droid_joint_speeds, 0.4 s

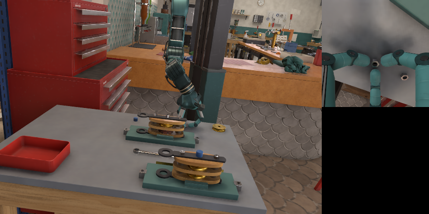R joints -72 9 83 40 -90 94, 124 362 851, 0 0 -100, 93 -36 0, 22, tips 0 -19 136, 17 10 136, -16 9 136. Torso joints 801. Base. Camera 544 1287 1277, -29 -90 -33, -96 28 10

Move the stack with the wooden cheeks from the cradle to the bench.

[0.04, 0.03, 0.49, 0.00, -0.26, 0.49, 0.59, 0.000, -0.052, 0.026, 0.044, 0.026, 0.027, -0.046, 0.027, 0.028, 0.000, 0.000, 0.000, 0.000]
